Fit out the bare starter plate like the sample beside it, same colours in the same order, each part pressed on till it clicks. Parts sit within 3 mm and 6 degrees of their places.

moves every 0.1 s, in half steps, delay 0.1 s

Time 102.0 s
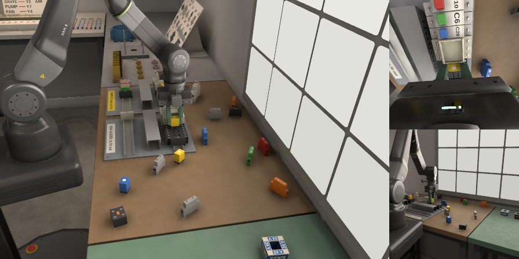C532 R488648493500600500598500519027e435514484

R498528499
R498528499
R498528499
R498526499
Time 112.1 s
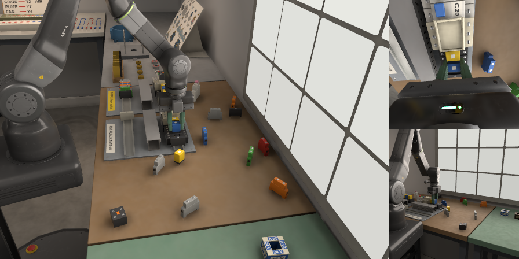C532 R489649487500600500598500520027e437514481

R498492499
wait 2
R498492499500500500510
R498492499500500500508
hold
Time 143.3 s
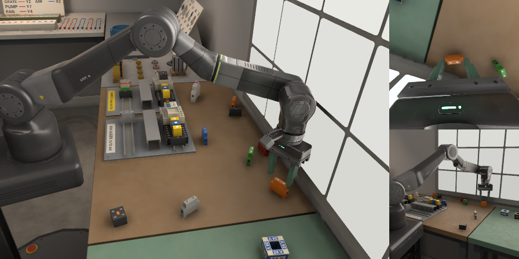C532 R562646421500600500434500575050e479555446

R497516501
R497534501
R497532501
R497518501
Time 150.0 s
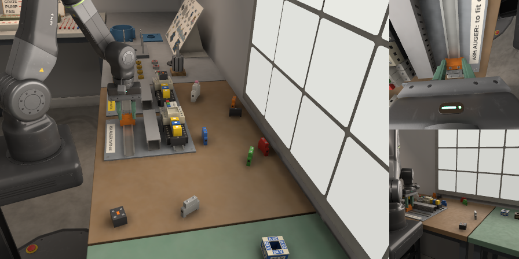C532 R445650504500600500402500481037e412506491

hold
hold
R499518497
R499508497
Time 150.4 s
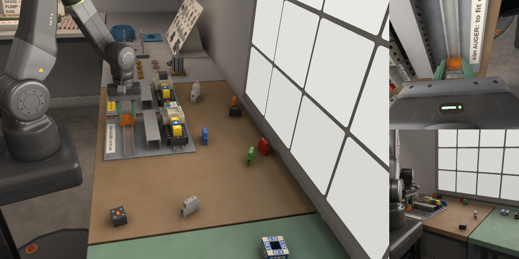C532 R445650504500600501402500481037e412506490

R499500497
R499496497
R499494497
hold
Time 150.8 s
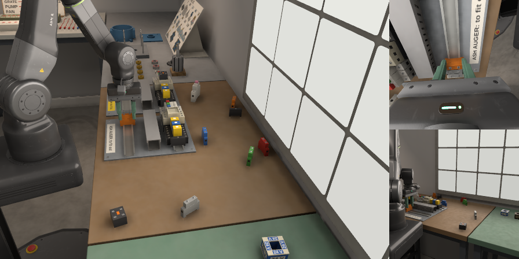C532 R445650504500600501402500480037e412506490

hold
R499494497497500501510
R499494497497500501508
hold
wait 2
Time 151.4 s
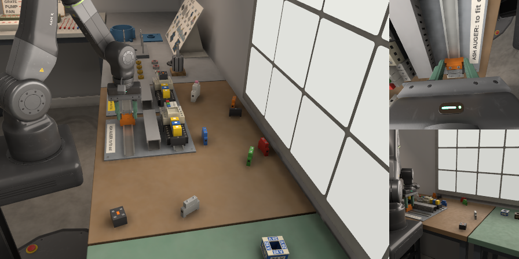C532 R445650504500600500402500480047e412506490

hold
R500492500
R500474500
R516458495500512500500
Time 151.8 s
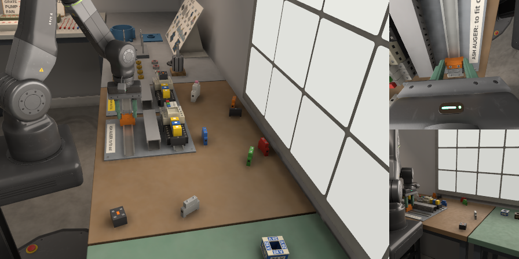C532 R445648504500600500402500480045e411506489

R545448486500530500500
R570452481500546500500
R585466477500556500500
R590478476500562500505
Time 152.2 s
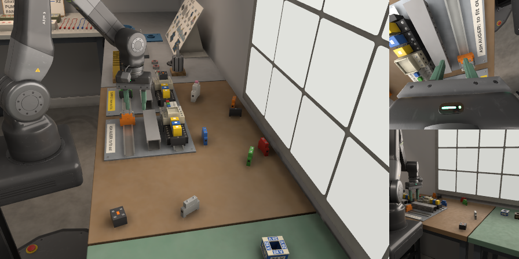C532 R456638501500600500400500507045e409502481

R593486475500562500500
R593490475498562499500
R591496474498562499500
R590500476501562498500
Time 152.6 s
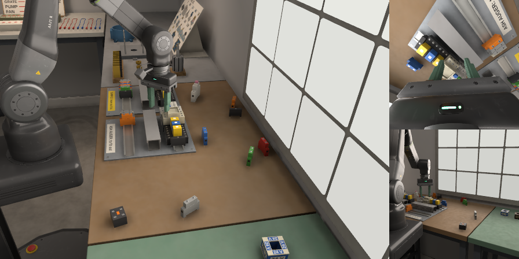C532 R477635496499600500415499553050e419505479

R590502476501562498500
R590506476498560499500
R590512476498560499500
R588522477501560498500
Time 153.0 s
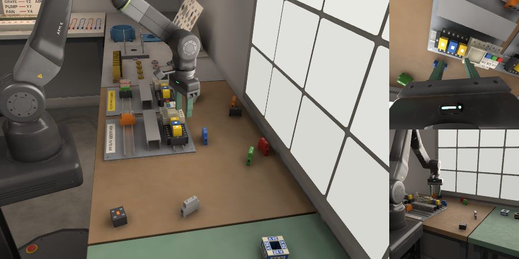C532 R498636491499600500449500586050e432511479

R582530478501558498500
R564534483498544499500
R537536489498526499500
R513526495501512498500
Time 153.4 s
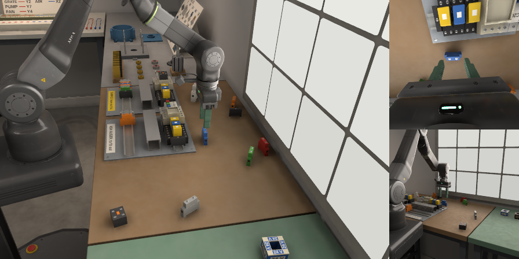C532 R514643486499600500485500599050e446520479

R503510499
hold
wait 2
R498498499
hold
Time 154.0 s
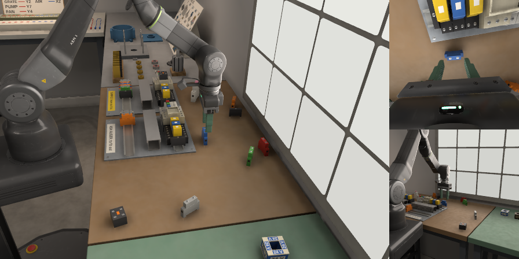C532 R515646486500600500488500599050e449522480

R496498498
R496498500
hold
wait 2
R498516499
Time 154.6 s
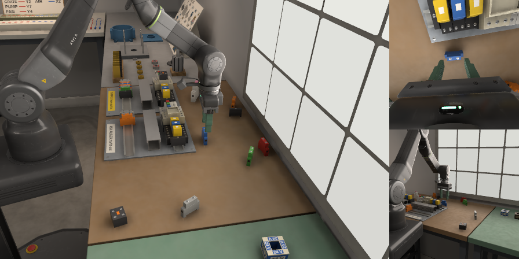C532 R515646486500600500488500599050e449522480

R498532499
R498532499
R497522501
hold
